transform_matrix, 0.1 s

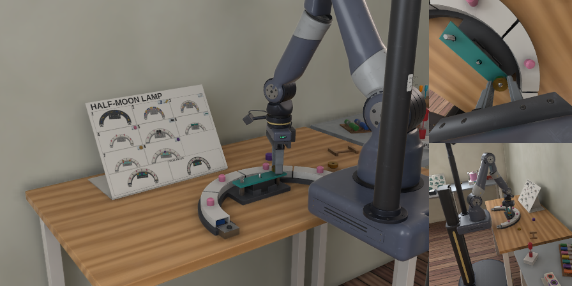R 369 87 67, 0 0 -100, 89 -46 0, 31. Base. Camera -697 984 612, 80 -51 -32, -55 -84 -1
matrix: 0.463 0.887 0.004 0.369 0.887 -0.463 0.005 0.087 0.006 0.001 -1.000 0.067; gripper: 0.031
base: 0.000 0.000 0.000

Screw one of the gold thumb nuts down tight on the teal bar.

matrix: 0.799 0.601 0.001 0.369 0.601 -0.799 0.010 0.088 0.007 -0.007 -1.000 0.067; gripper: 0.021
